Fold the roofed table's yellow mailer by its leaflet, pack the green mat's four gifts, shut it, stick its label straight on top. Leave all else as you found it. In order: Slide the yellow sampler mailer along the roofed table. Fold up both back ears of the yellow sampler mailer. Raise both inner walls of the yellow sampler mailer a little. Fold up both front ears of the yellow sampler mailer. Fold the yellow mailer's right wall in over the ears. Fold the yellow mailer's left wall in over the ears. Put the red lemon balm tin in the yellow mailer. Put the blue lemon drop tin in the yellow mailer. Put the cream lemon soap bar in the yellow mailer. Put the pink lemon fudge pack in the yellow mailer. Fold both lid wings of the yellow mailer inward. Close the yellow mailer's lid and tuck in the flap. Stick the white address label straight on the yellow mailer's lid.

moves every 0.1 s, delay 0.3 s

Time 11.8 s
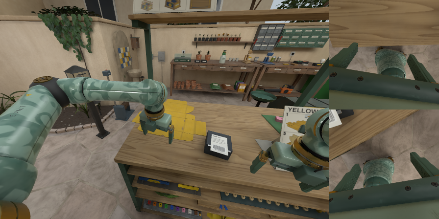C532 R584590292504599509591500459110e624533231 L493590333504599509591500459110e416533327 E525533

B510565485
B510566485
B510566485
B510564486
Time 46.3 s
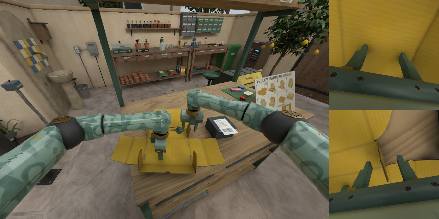C536 R534620358500600500600500496055e580555302 L497628329501600499497499400070e430560303 E500537

R500501500500500500460
hold
hold
hold
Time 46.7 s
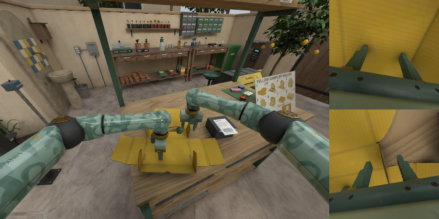C537 R534620359500600500600500498055e578555303 L497628329501600499497499400070e430560303 E500537

R500500501500500500460
R500500501500500500480
hold
R502501501
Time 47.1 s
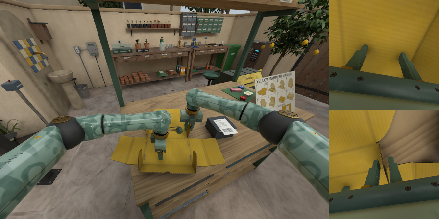C536 R534620359500600500600500497011e579555303 L497628329501600499497499400070e430560303 E500537

R502499500503500499500
R502497498508500499500
R503495495515500498500
R503493491522500498500
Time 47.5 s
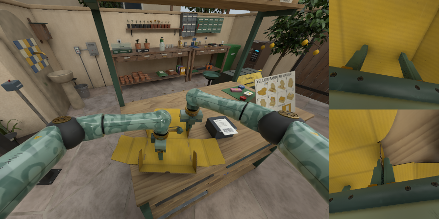C537 R533620359499600502600501498002e580555302 L497628329501600499497499400070e431560303 E500537

R503492489526500498500e535502486
R502493487527500498500
R501494486523499499500
R500496484516499499500
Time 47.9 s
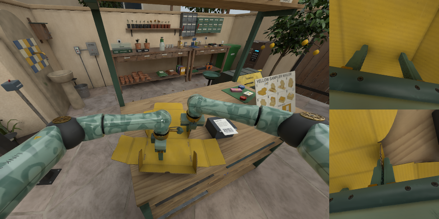C536 R534618355501594533600500497002e593554298 L497628329501600499496499400070e430560303 E500537

R499498483508499499500
R498500482500498500500
R496503481493498501500
R495506479488498501500
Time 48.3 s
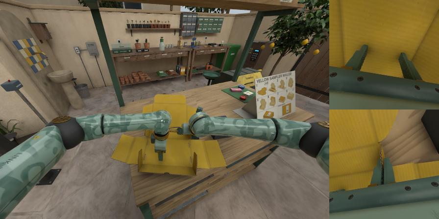C537 R534616349503581558600500496002e600557294 L497627328501600499494499400071e430560303 E500537

R495509480485497500500
R496511480484497500500
R496514482485498501500
R496515484487498501500
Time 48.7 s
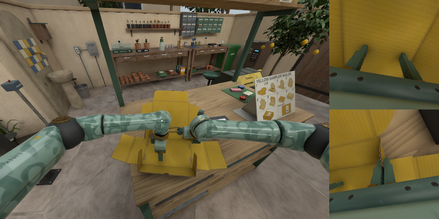C536 R534617344502585552600501495003e601557293 L497628328501600499494499400071e430560303 E500537

R496516485488498500500
R497516488490498500500
R497514492 L497501501
R497511495495498500500 L497483500
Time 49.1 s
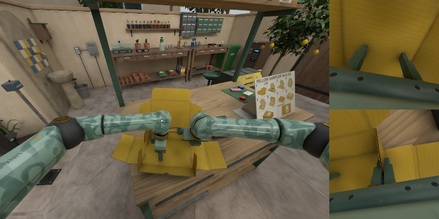C536 R534620339501592538600501496003e600556294 L497628328501600499494499400071e430560303 E500537

L497464497502498500500
L493456493504499500500
R499507498 L487460489506499500500
L481464486508499500500
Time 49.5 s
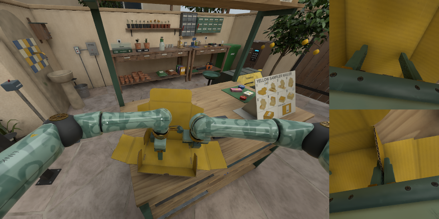C537 R534622336501594533600500496002e600557293 L496620327500600501496501400070e428555303 E500537

L473471485508499500540
L465481486505499500500
L464496489502499500500
L467512493
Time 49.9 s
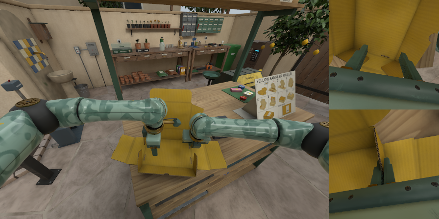C537 R534622337501594533600500497002e600557294 L488604321500599512497512401078e417543302 E500537

L476516496
L489509499
hold
hold
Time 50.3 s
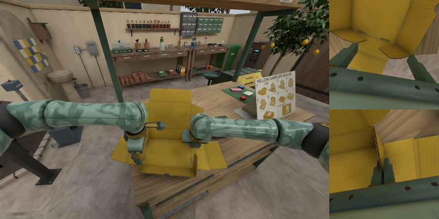C537 R534622337501594533600500496002e600557294 L475606318501599514498514401110e404545296 E500537

hold
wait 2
L500501501
hold
L499500501
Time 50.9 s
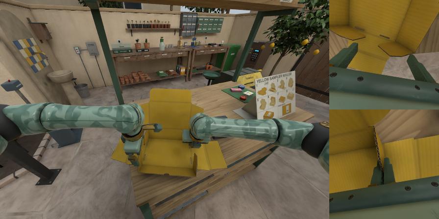C537 R534622337501594533600500496002e600557294 L474607318500599514498514401110e403545296 E500537

hold
L500500501
L500501501500501500500
L500506501500503500500
L501509503500504500500
L501505511499503500500
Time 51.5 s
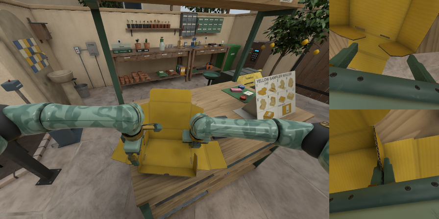C537 R534622337501594533600500496002e600557294 L474607318500599514498514401110e403545296 E500537

L501498521498501500490
L501500525497500500500
L501503523497500501484
L501505519495500501500
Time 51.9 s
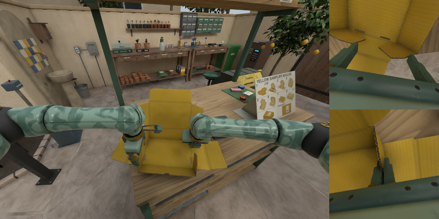C536 R534622337501594533600500497002e600557294 L474608321501599512493512401110e405547297 E500537

L501507516493500500488
L501508510495500500500
L500510505498500500496
L499513503499500500500
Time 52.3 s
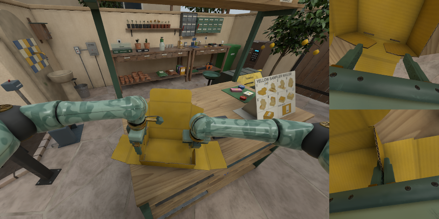C537 R534622337501594533600500496002e600557294 L475609329500600506493506400091e408547299 E500537

L499516501
L499517501498500501500
R498506499497499500512 L499518501497500501487
hold
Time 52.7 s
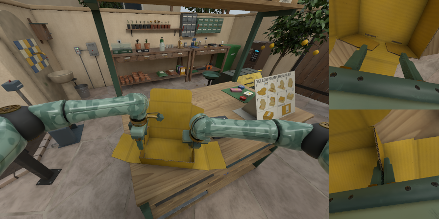C536 R534623337500594534600501496002e600557294 L475610332501600502493502400072e410549300 E500537

R499502501 L499515499
hold
R500497501
R500480498
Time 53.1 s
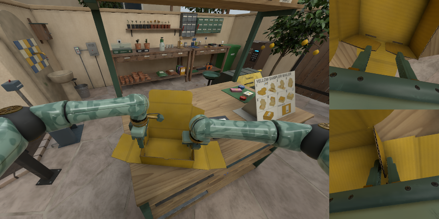C536 R533624336500595532600501497014e600558294 L475611333500600502493502400055e411549300 E500537

R501463495
R507458491498500500500
R515463488496501500500
R527475485493502500500
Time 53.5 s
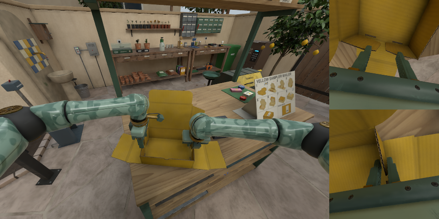C536 R533618335500595532600501497014e601553294 L475611332500600502493502400055e411549300 E500537

R538488482491503500500 L499515500499500500514
R544498484490503500500 L502513500
R500501502500500500486 L500501502500500500500
hold
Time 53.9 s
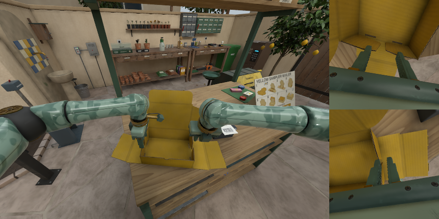C536 R540604330500596527600501496014e608545291 L475611333500600501493501400055e411549300 E500537

hold
L499505498499500500493
hold
hold
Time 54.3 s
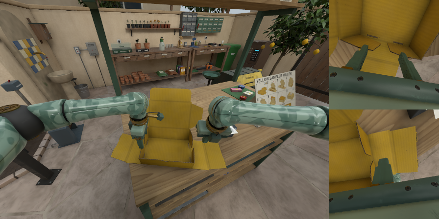C537 R545603327501597524600501495000e612544287 L476609332501600503493503400069e411548299 E500537

hold
hold
hold
R520502493495502500500 L500507499497501501500
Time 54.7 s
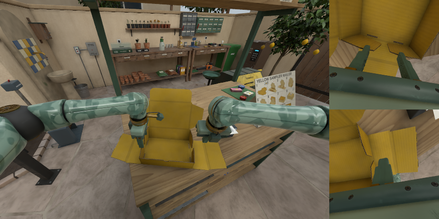C537 R545603327501597524600501495000e611544287 L475609333501600503493503400062e410548299 E500537

R540505487490503500500 L500510498496501501489
R548511491489503501500 L500513497495501501500
R548516498489501501500 L500515497494501501479
R546519500490500500500 L499515497494500501500
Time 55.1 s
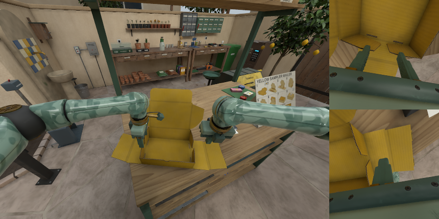C536 R553604325501599517600500492000e617544282 L476610333500600501492501400057e412548300 E500537

R542523501492500500500 L499512496494500501500
R528534501495500500500 L499512496
R514541501497500500500 L499512497498500500500
R505528501
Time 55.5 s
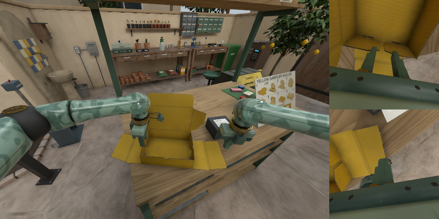C536 R573613324500600502600500491000e624548273 L475612332499600493491493401033e413549301 E500537

hold
hold
hold
hold
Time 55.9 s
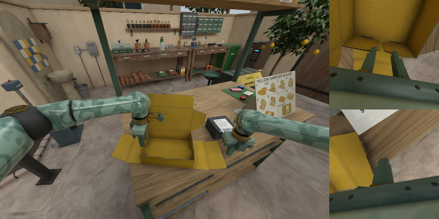C536 R577624324500600499600500491000e624552272 L475612332500600492491492401033e414549301 E500537

hold
R500501501
hold
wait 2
R497506501
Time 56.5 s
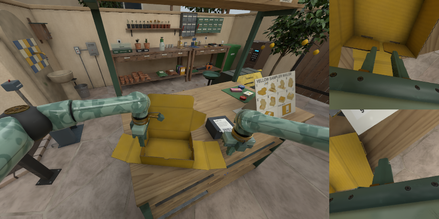C536 R577624324500600500600500491000e624552272 L475612332500600491491491401033e414549301 E500537

R493512501
R489509501
R486501502
R483489502
R482479502500500500510
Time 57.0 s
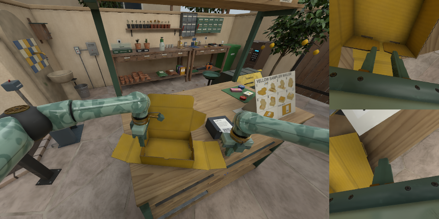C536 R576627324500600500600500491000e623554273 L475612332500600491491491401033e414549301 E500537

R477470503
R468466503500500501519
R464468504
R461472504499500500516
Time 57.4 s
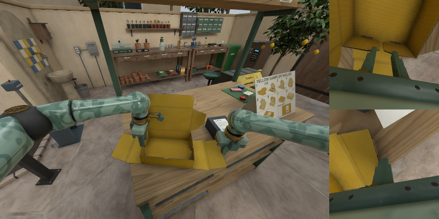C536 R569621325501600500600499491008e620551278 L475612332499600492491492401033e413549301 E500537

R460475505
R459482505500500501515
R459491505501500506500
R460501505502500512512
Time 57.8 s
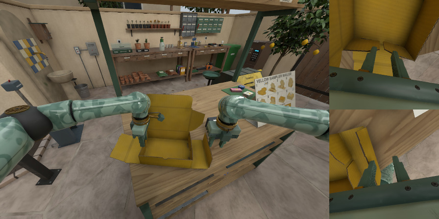C536 R556608326500600499600500491040e614546285 L476612332500600491491491401033e414549301 E500537

R463515505502500516500
R468525504503500516497
R478526503510500507500
R488523502518500496495
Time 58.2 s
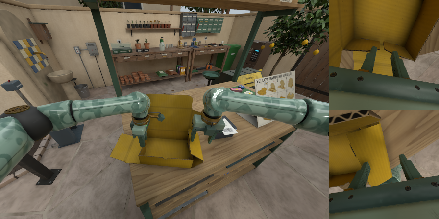C536 R536605328489599501599512491066e605548292 L476612332500600491491491401033e414549301 E500537

R495520501523501490500
R500518501525502487489
R504517500524503488500
R509522499519504488486
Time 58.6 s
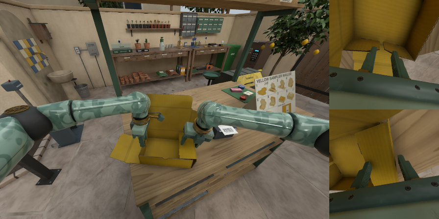C536 R528614329482597515598519494059e604554292 L476612332500600491491491401033e413549301 E500537

R511519499512505488500
R509510499506505489495
R509506499501506489500
R510503499499506489475
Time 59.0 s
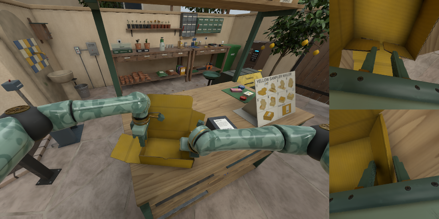C536 R529621329501586551600504492037e598560294 L476612332500600491491491401033e413549301 E500537

R510502500499504492500
R509502501
R508502501499502497500
R507501502499502498500
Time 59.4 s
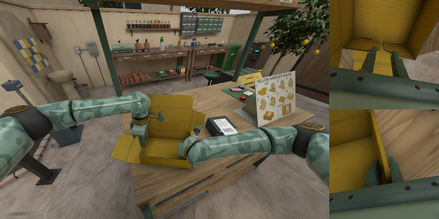C536 R532623328515583553599491485017e594560296 L476612332500600491491491401033e414549301 E500537

R505502503500498503500
R503502503501495508500
R504501503500497505500
hold
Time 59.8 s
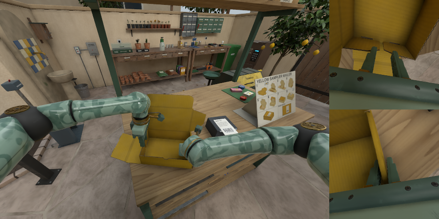C536 R532623328513584553599493487013e597560294 L476612332500600491491491401032e414549301 E500537

hold
R503500501500501499497
hold
hold
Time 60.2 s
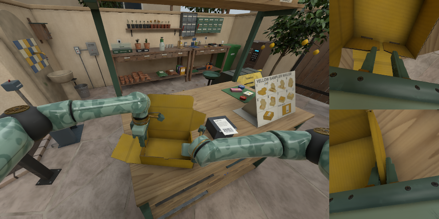C536 R532623328504584554600501492009e601561292 L476612332500600491491491401033e414549301 E500537

R502504501
R500509501
R500512502501500500500
R501515503502500500500 L498509499499499501500
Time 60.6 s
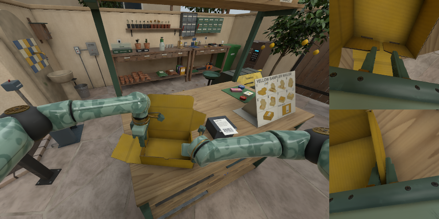C536 R532623328505584554600500491008e600561292 L476612332500600491491491401033e414549301 E500537

R501517503502501499500 L493495499500494501500
R501518504502500499500 L487481499501488501500
R501517504502500500500 L481481501503480500500
R501516503502501500505 L476489502503473501464
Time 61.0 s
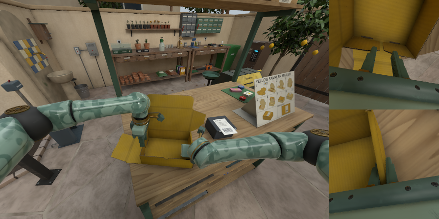C536 R532624329505582557600500491009e600563293 L475612332499600491493491401035e413548301 E500537

R501513502500501500500 L473496503503470501500
R500510501498500500500 L473499503503470501500
L472500504502470501500
L472502504502470501500
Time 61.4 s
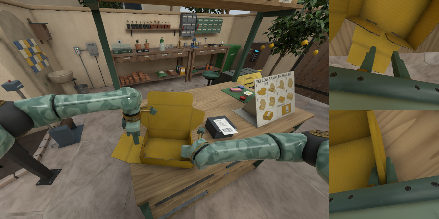C536 R532625329505582557600500491009e600563293 L468606331500600495521495402025e406543298 E500537

L472506506501470501500
L471509508500470500500
L470510509500470500500
L471510509500470500500
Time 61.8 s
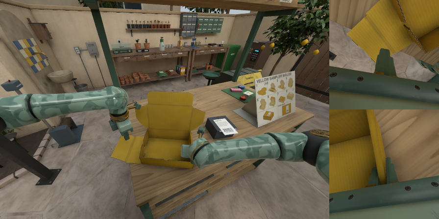C536 R532625328505583555600500492009e600563292 L454606332500600499567499426000e395540291 E500537

L471511509500470501500
L472515508500472501500
L479527507501479500500
L487537504501487500500
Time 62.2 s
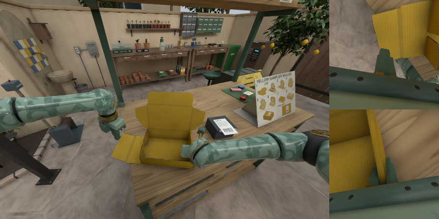C536 R532625328505583555600500492009e600563292 L443609336500600499591499458000e391541288 E500537

L494526502500494500500
hold
hold
hold
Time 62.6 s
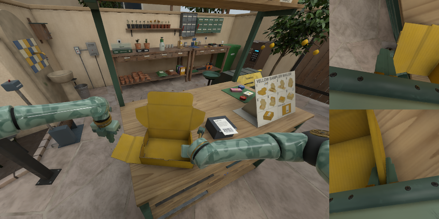C536 R532625328505583555600500492009e600563292 L433622338500600499600500491000e388546286 E500537

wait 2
L500501501
hold
L501501501
hold
L500501501
hold
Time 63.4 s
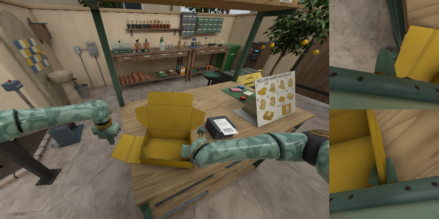C536 R532625328505583555600500492009e600563292 L433622338500600499600500491000e388546286 E500537

L501505502
L503512502
L506512501501499500500
L510506501
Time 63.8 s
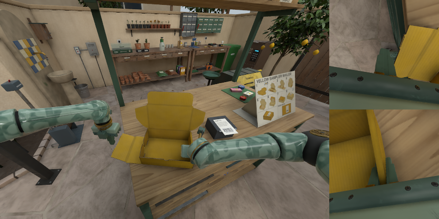C536 R532625328505583555600500492009e600563292 L433623338500600499600500491000e389547286 E500537

L514498500
L515489500
L518479500500500500510
L525470499
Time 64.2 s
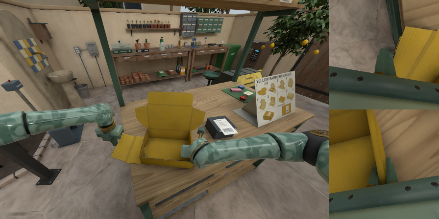C536 R532625328505583555600500492009e600563292 L438625338500600500600500492000e391548288 E500537

L532467499500500500525
L536470499
L539473499500500500515
L540479498
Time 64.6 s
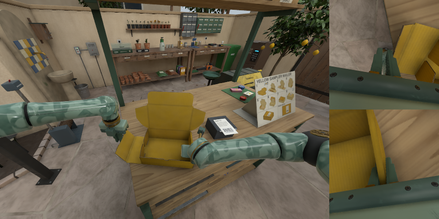C536 R532625328505583555600500491009e600563292 L445615338500600500600500492022e393543290 E500537

L541487498499500496516
L541497498499500491500
L538510499499500486511
L536522498499500483500
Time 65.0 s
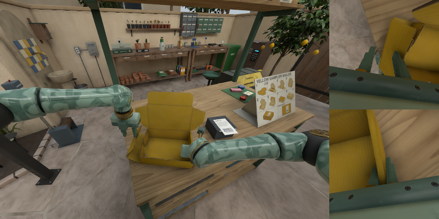C536 R532625328505584555600500491009e600563293 L464604336501600499600499492055e405536297 E500537

L527527499504500487497
L515524501514500496500
L506521501522499504496
L502518501527499507500
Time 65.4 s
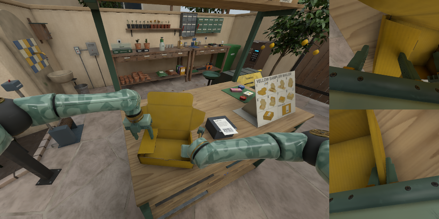C536 R532625328505584555600500492009e600563292 L478610335520598499598480492066e407542298 E500537

L499517501527498508489
L495516501524497507500
L494514501518496507489e509509503
L492511501512495508500
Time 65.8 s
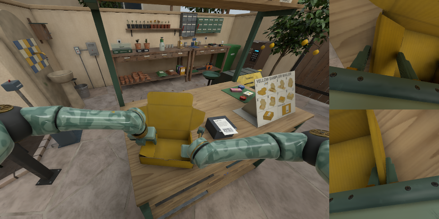C536 R532625328505584555600500491009e600563293 L481619335513592537599491488048e407548298 E500537

L493507501506494509495
L491504501502493510500
L491502502501494509490
L491501503500497505490
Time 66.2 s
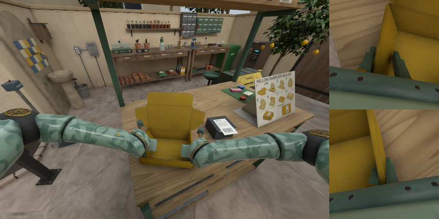C536 R532625328505584555600500492009e600563292 L478623335500584555600504495036e411551300 E500537

R501508502501501500500 L494501503500498502490
L495501503500498502490
L497501503500501499490
L500501503499505493490
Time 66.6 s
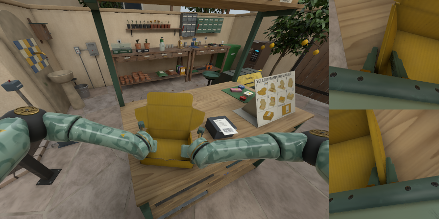C536 R532625328505584555600500492009e600563292 L476623335493583555599510498026e413550300 E500537

L501501502499505492490
L499501502500502496491
hold
hold
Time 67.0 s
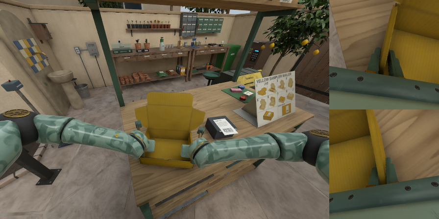C536 R532625328504584555600500492009e600563292 L477623335504584554600500492015e407552298 E500537

L499500502
hold
L500500502500500501492
hold
